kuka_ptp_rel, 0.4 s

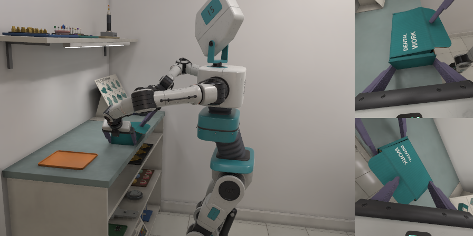R joints 101 31 -105 122 -124 76 42, 492 -70 110, 58 7 -81, 69 -56 45, 92. L joints 86 44 -108 89 -51 39 -64, 519 80 24, 9 -69 -72, -99 -12 -1, 120. Torso joints 363. Base. Camera -103 1579 547, 21 -95 -24, -97 -23 4

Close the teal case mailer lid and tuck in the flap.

R: PTP_REL {A1 1.19, A2 -0.17, A3 1.73, A4 -3.18, A5 4.90, A6 -0.51, A7 -4.31}
L: GRIP(110.0)
